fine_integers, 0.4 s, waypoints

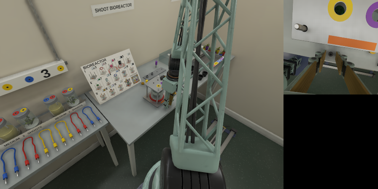R 381 -408 37, 0 0 -100, 8 -100 0, 37. Base. Camera 41 155 738, 54 -48 -69, -67 -74 0
38099,-40833,3652,-31379,-1312,-8,3672,0,0,0

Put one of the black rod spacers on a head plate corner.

38113,-40839,2548,-31399,-1290,-19,3675,5,-31,1
